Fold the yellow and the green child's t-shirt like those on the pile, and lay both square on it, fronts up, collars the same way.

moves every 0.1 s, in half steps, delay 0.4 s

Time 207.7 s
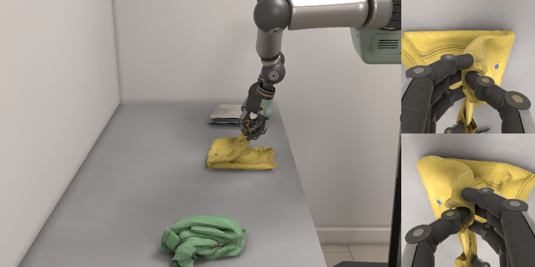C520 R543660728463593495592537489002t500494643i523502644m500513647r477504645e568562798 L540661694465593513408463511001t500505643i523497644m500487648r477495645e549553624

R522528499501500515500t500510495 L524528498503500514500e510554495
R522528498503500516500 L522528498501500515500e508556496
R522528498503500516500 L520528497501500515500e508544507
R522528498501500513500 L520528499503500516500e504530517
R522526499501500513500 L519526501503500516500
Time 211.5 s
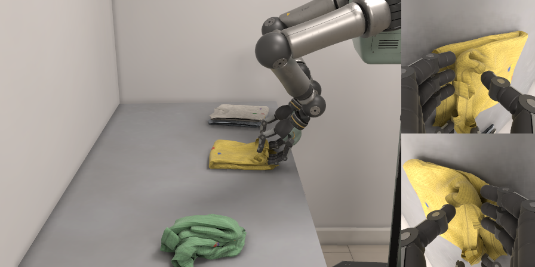C520 R557676727435576499576564491031t500475645i523524647m500524646r477523647e571587788 L554677692438576517424436510031t500525645i523477646m500476646r477476646e551575631

R520476497498500489500t500498500i500502500m500502500r500502500e482464485 L520478497499500487500t500502500i500498500m500498500r500498500
R520476497498500489500e483462489 L517478496498500489500
R516484502499502491500e489476494 L511484498498500493500e521532495
L506492500499498497500e514522497
R504498501501500498500
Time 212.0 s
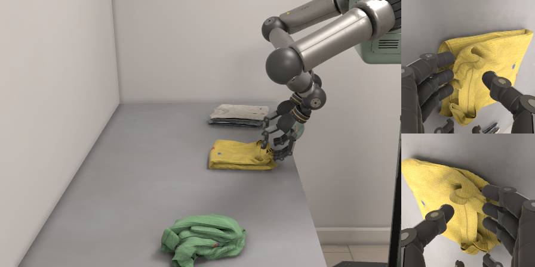C520 R561672726443582498582557490035t500473645i523526647m500526647r477525647e570584787 L558672692446583516418444510035t500527645i523474647m500474646r477474646e559586618

hold
hold
R500490500501500498500e496484500 L501488503499500497500e491494507
R496480499500500496500t500499499i500501500m500501500e489466502 L497478501498500495500t500501500i500499500m500499500r500499500e484482515
R489472500499500491500r500501499e488448510 L490470503498500493500e475462514
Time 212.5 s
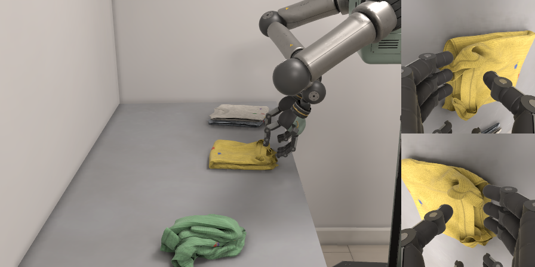C520 R563670726447585498584553489037t500472645i523526647m500526647r477527647e568581787 L560670692449584515416447510037t500528645i523474647m500474646r477473646e561591617

R482468504500500487500t500499500e487434519 L482466504498500489500t500502500i500498500m500499500r500499500e472444507
R473466505499500487500t500499500i500501500m500501500e493428525 L471466504497500486500m500499500r500499500e474432497
R466470506499500485500t500498500i500502500m500502500r500502500e497430531 L463468503497500484500m500499500r500499500e481428489
R459474506499500485500e506446536 L457474505497500484500t500502500i500499500m500498500r500498500e483434487
R456482505497500484500e509470538 L455480507497500484500i500499500e489444494
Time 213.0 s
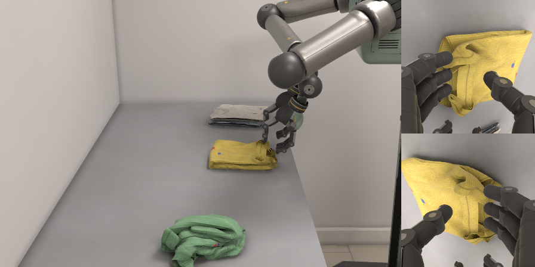C520 R560665727452588498587548489038t500471645i523527647m500527647r477527646e566571788 L557665692454588514413452511038t500529645i523473647m500473646r477473646e557584619

R453486506497500484500t500498500i500502500m500502500r500502500 L451486505499500485500t500502500i500498500m500498500r500498500e496458492
R451490505499500485500 L449490505499500487500
R451494505499500487500t500498500r500502500 L450494503497500486500i500498500m500498500
R451498505497500486500i500502500m500502500 L451496505499500485500t500502500r500499500
R450502507497500484500t500498500r500502500 L451500505499500485500i500498500r500498500
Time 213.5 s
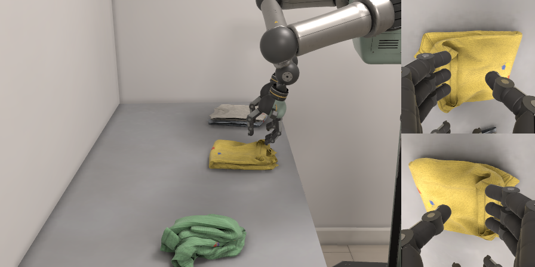C520 R549659728465594497593534488042t500469645i523529647m500529647r477529646e567558796 L545659693467594512407466512043t500531645i523471647m500471647r477471647e553567617

R452504508499500485500 L451502505499500485500i500499500m500499500
R453506506499500485500t500498500i500501500m500501500 L451504505497500484500t500502500i500498500m500498500r500498500
R453506506499500487500t500498500i500502500m500502500r500502500 L451506505497500486500
R453508506499500487500 L451508505499500487500t500502500i500498500m500498500r500498500
R455512507499500485500t500498500 L454510504499500487500
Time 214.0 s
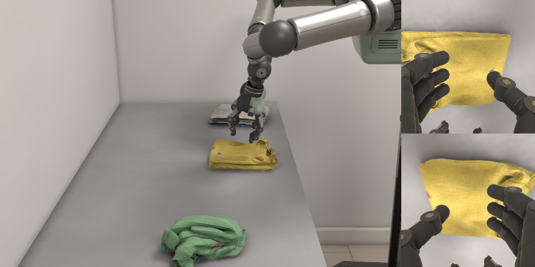C520 R535659730479598495597520488047t500467645i523531647m500531647r477531646e567557798 L531659694481598510403480512046t500533645i523469647m500469647r477469647e552565619

R457512505499500487500i500501500m500501500r500501500 L456512503499500487500t500502500m500498500
R463510503498500489500i500502500m500502500r500501500 L462510505498500489500i500499500r500499500
R471508504499500491500t500499500 L471508504497500490500i500499500r500499500
R482506504500500494500i500501500m500501500 L482506504498500493500
R491504501 L491504501
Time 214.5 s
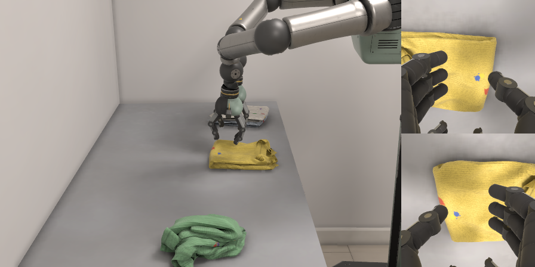C520 R522662732494600494599506488050t500465645i523533647m500533647r477533646e565559791 L518662696495600508401494513050t500535645i523467647m500467646r477467646e549565628

L500500500
hold
hold
R499504502i500499500m500499500 L500504500500500500500m500501500
R497512501501500498500t500501500i500498500m500498500r500499500 L499512502t500498500i500502500m500502500r500502500
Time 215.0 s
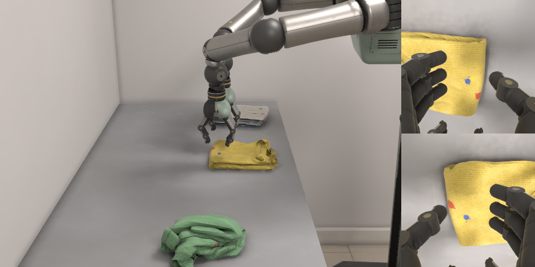C520 R517664732499600493599500488052t500465645i523534647m500534647r477534646e564560786 L513664697501600507401500513052t500535645i523466647m500466646r477466646e548566634

R496518500500500496500t500503500m500499500 L499520504499500497500t500497500i500501500m500501500r500501500
R494522500t500507499i500497500m500497500r500497500 L496524505500500496500t500493499i500503500m500503500r500503500
R491524501501500498500t500502500 L496526505t500498500
R491526501501500496500t500502500r500499500 L497526503499500497500t500497500
R494526500500500496500t500506499i500495499m500496499r500496499 L497526503t500499500
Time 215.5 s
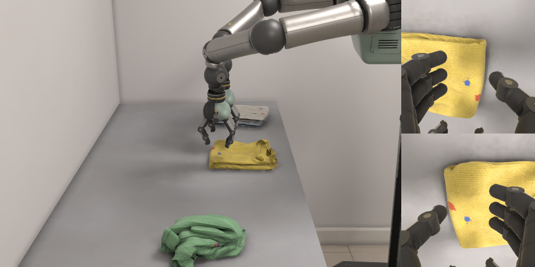C520 R516667732500600493599499488050t500465645i523533647m500533647r477533646e563562784 L512667697502600506401501513050t500534645i523467647m500467646r477467646e548567636

R494524500500500496500t500502500i500497500m500497500r500497500 L497526503499500497500t500498500i500504500m500504500r500504500
R491524501i500499500m500499500r500500501 L496526505499500497500t500497500i500502500m500502500r500502500
R492524499501500498500t500504500i500498500m500497500r500498500 L496524505499500497500t500499500m500501500r500501500
R492524499501500496500t500501501m500498500r500498500 L497526503500500496500t500498500i500503500m500503500r500503500
R494524500t500501500i500499500m500499500r500499500 L497526503500500496500t500497500i500502500m500502500r500502500
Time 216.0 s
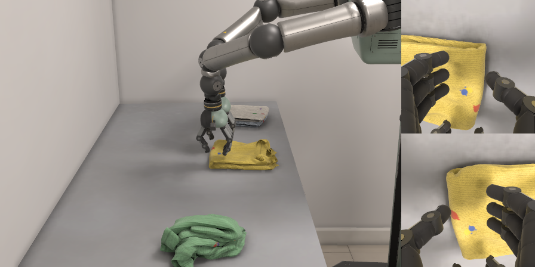C520 R513674732504600493599495488040t500471644i523528646m500529646r477529646e563567777 L510675698505600505401505513043t500531645i523470647m500470647r477470647e548571642

R496520500501500498500t500505499i500496500m500497500r500497500 L497520503t500499500i500501500m500501500r500501500
R497514501t500501500i500498500m500498500 L499512502498500499500i500501500
R500506500t500503500r500499500 L502506501t500495499i500504500m500503500r500503500
R502500501500500500500t500507498i500497499m500497499r500497499 Lt500499500i500501500m500501500r500501500
Rt500508498i500496499m500496499r500496499 Lt500497500i500501500m500501500r500501500
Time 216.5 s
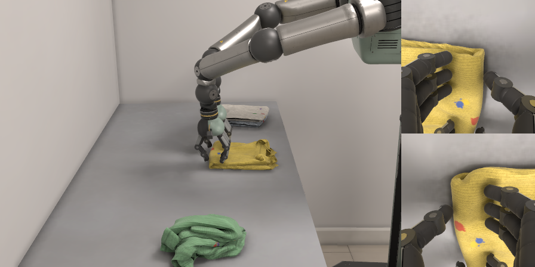C520 R511681732507600494599492488036t500473644i523527646m500527646r477528646e563572768 L509682699509599505401508513037t500528645i523473647m500473646r477473646e549575650

Rt500506499 Lt500501500r500501500
Rt500501500i500498500m500498500
Rt500499501 Li500501500
R504500501t500498502m500500501r500500501 L504500501
Rt500498501r500501501
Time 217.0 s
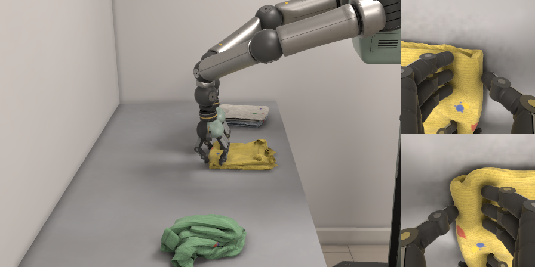C520 R510682732508600494599491488025t500481643i523523646m500523646r477523645e563573767 L508683699509600504401508513033t500525644i523474647m500474646r477474646e550576651

R504502500 L504502500
L503502499
R504500501t500499500 L503502499
hold
R504500501 L502500501
R504502501 L502500501
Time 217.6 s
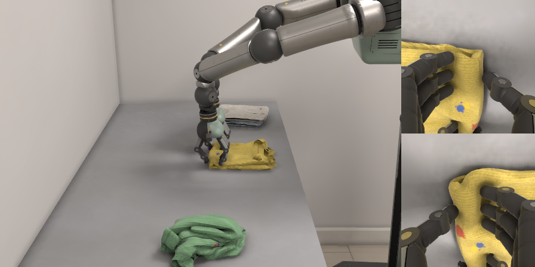C520 R510683732508600494599491488026t500479644i523523646m500523646r477523646e563574766 L509683699509600504401508513035t500527644i523475647m500474646r477475646e550576651

L503502499m500501500
hold
hold
R504502501
hold
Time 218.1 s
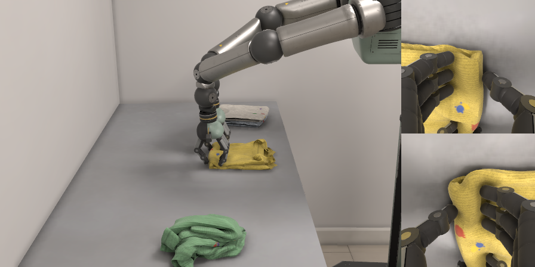C520 R510683732508600494599491488027t500478644i523522646m500523646r477524646e563574766 L508684699509599504401509513035t500527644i523475647m500474646r477475646e550577652

L504502501
Ri500500501
L503500499
hold
hold
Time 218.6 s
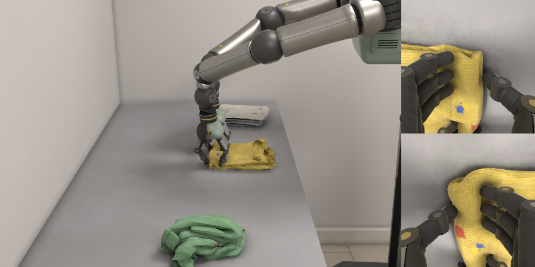C520 R510684732508600494599491488027t500478644i523522646m500523646r477524646e563574766 L508684699509599504401509513034t500527644i523475647m500475646r477475646e550577652

hold
R502500501498500499500 L502500501500500500500
R502502501498500493500 L502502501498500493500
R504502501499500487500 L502502501499502487500
R503500499
R503498499499498497500 Lt500499500i500501500m500501500r500501500
R506500500t500499500 L506500500500500500500t500498500
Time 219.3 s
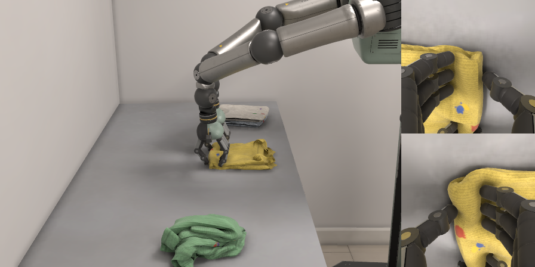C520 R510683733509599493599490488027t500478644i523522646m500523646r477524646e563575763 L508684699510599504401510513034t500527644i523475646m500475646r477475646e550577655

Rt500498500i500501500m500501500 Lt500492498i500504499m500504499r500504499
R506502500t500497501 L504500500t500487496i500508498m500507498r500507498
L504502500t500487496m500507498r500507498
R506500500 Lt500493498m500505499r500505499
Rt500499500 Lt500499500i500503500m500503500r500502500
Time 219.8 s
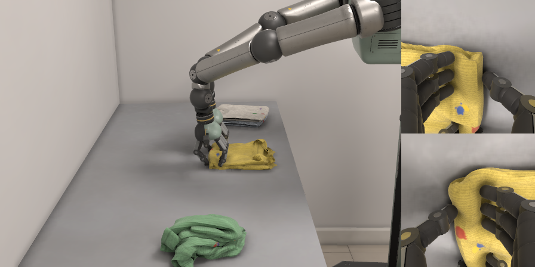C520 R510684732515599493598484488027t500478644i523523647m500523646r477524646e565577755 L508685699516599503402515514032t500525644i523476646m500476646r477476646e551578660

Lt500502502i500501501m500502501r500500501
Rt500501500i500499501m500499500r500499500 Lt500503502m500501501
R506502500t500504499i500499500 Lt500503502i500500501m500500501r500499501
Rt500509497i500497499m500496499r500496499 L505502498t500504502i500499501m500499501r500498501
Rt500514495i500494498m500493498r500494498 Lt500505502i500498501m500498501r500497501
R506500500t500513496i500494499r500493499 Lt500503501i500499500m500500501r500499501
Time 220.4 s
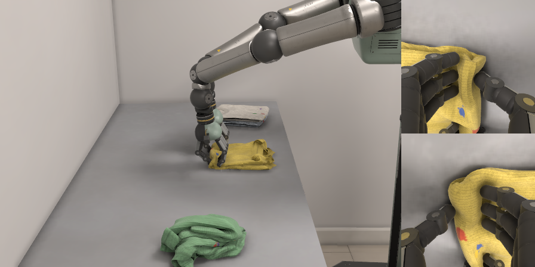C520 R510684732515599493598484488030t500475645i523523646m500523646r477523646e565578755 L509685699516599503402515514019t500517643i523481646m500481646r477482645e551578660

Rt500510497i500494499m500494499r500494499
R506500502t500507498i500494499m500495499r500495499 L507502498t500498500i500501500m500501500r500501500
R508502501t500505499i500494499m500495499r500496499 L509502499t500496499m500502500
Rt500503500i500495500r500497500 Lt500491497i500504499m500504499r500504499
R506500502t500500501i500497500m500497500r500499500 Lt500486495i500506498m500507498r500506498
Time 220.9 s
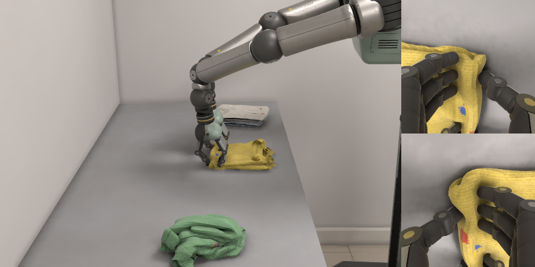C520 R510684732515599493598484488012t500488641i523518645m500518645r477517645e565578755 L509685699516599503402515514024t500522645i523480646m500480647r477480647e551578660

Rm500497500r500499500 Lt500487495r500506498
L504502500t500489496i500506499m500507498r500505499
Rt500502500i500497500m500496500r500498500 L504500500i500505499m500507498r500504499
R506502500t500506498i500494499m500494499r500495499 L504502500t500494498i500505499r500504499
Rt500507497m500494498 L505502498t500494498i500505499r500504499
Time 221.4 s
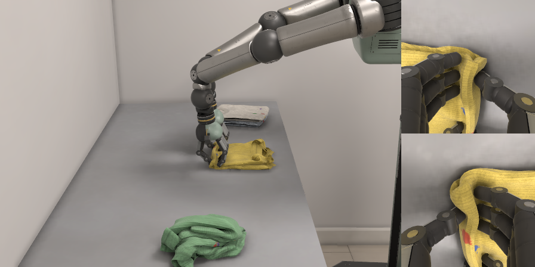C520 R511684732515599493598484488009t500490642i523516645m500516645r477515645e565577756 L509685699516599503402515514010t500512642i523484645m500484646r477485645e551578659

R506502502t500507497i500494499m500493498r500495499 Lm500507498
R506500502t500507497i500494499 L505502498t500494498r500504499
Rr500496499 Li500505499
R506502500 L504502500
Rt500507498m500493498 L507502498t500493497
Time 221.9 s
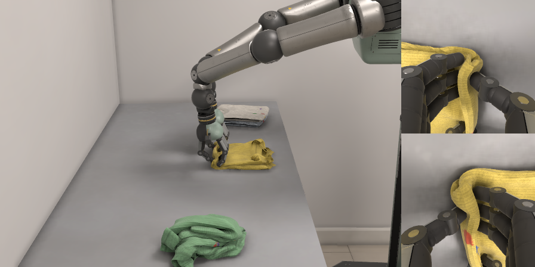C520 R511684732515599493598484488006t500491641i523514645m500514646r477512645e564577756 L510685699516599503402515514007t500509641i523487645m500485645r477488645e551578658

L507502498m500507499
R506502500i500495499r500496499
R508500501t500508497m500492498 L507502498m500507498r500504499
Ri500494499 Li500504499
R506502502r500496499
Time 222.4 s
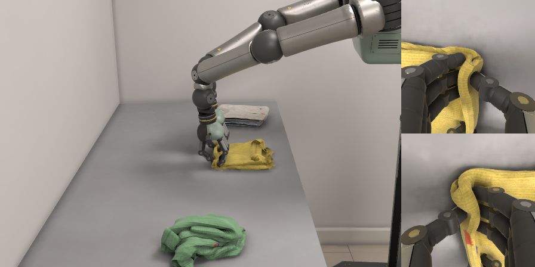C520 R511684732515599493598484488005t500491642i523512645m500514646r477511645e564577757 L510685699516599503402515514006t500510642i523488645m500486646r477489645e550578657

Rt500509496 L504502500t500492497
Rm500491497 Li500504499m500507498
hold
Ri500494498
Rr500496498
hold
R506500502 L504500500
